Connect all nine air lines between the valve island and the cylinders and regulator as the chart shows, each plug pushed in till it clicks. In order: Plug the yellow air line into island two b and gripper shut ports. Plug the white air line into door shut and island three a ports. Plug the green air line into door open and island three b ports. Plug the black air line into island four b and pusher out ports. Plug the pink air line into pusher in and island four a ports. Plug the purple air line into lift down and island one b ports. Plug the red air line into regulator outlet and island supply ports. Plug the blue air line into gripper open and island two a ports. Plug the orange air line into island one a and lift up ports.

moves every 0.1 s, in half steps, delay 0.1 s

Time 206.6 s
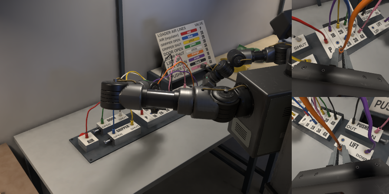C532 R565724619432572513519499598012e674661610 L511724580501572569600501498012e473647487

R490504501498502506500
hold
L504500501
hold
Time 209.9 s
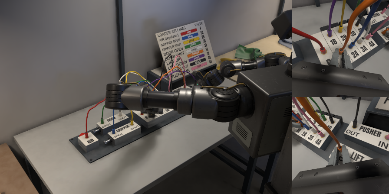C532 R555735625430570514519500598012e663670605 L508736592501570572600500498012e475654498

R502500501
R502504501
hold
hold
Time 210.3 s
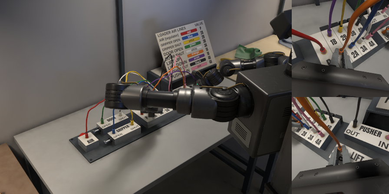C532 R555735625430570513519500598012e663670605 L508736592501570571600500498012e475654498

R502504501501500498515 L501502498497500501514
R502504501501500498514
hold
L500500500500500500500
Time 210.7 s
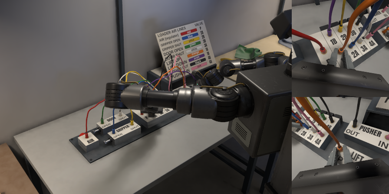C532 R555736625430570514519500598026e663670605 L508737592501571571600500498026e475654499

hold
hold
R504496498 L501496496
R512488496 L500488488
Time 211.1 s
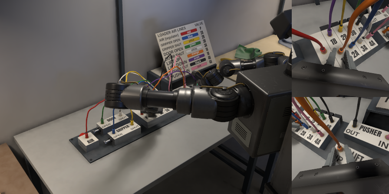C532 R555736625431571514519500598026e663670605 L508736592501571571600500498026e475653498

R525474495 L500472474
R537460491 L502454461
R546448487 L501436451
R552438482 L504420446
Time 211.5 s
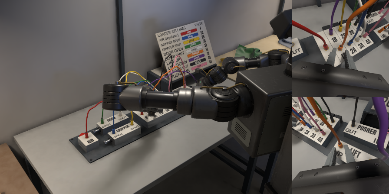C532 R562729623431571514519500598026e671665608 L508728585501571571600500498026e473650489

R553438477 L508406448
R552442472 L512400453e498460444
R546446466 L513398461e500458460
R543448459 L516394468e502458471
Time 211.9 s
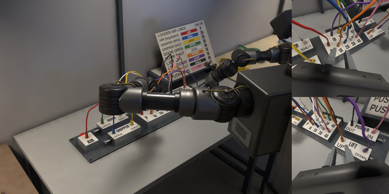C532 R573715617430570514519500598026e682658611 L511706574501570571600500498026e472643477

R542452453 L519394474e504454483
R541456448 L522392476
R538458446 L523392479
R538462441 L523390484
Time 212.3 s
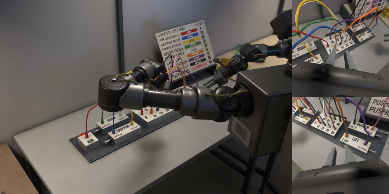C532 R580707608430570514519500598026e689652612 L515687570501570571600500498026e473634474

R536466437 L525390488
R534468436 L526390489
R529472440498500499540 L525396490498500499540e517434506
R526476445498500499540 L524408492498500499540e518438505
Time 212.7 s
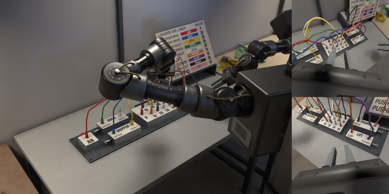C532 R588700594430571514520500598026e692646612 L520663567502571571600500498027e476622475

R521482456500500500540 L518428495500500500540e517452504
R514490468500500500538 L514452497500500500535e512466503
R506496483 L507472500
hold
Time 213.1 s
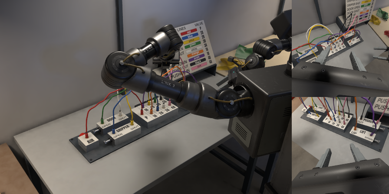C532 R591698589430570514520500598070e692642612 L522654566502571571600500498069e478614476

R501500498 L500498500
hold
hold
R500500500
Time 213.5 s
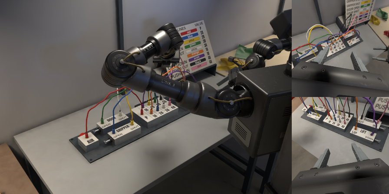C532 R591698588430571514520500598070e692642612 L522653566502571571600500498069e478614476

hold
hold
hold
hold
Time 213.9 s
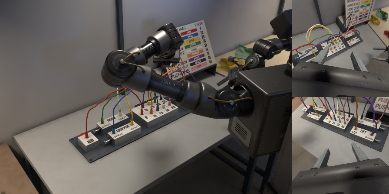C532 R591698589431571514520500598070e692642612 L522654567502571571600500498069e478614476

hold
hold
hold
hold
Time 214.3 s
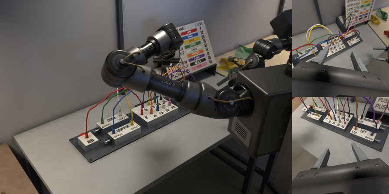C532 R591698589431571514520500598070e692642612 L522654567502571571600500498069e478614476

done
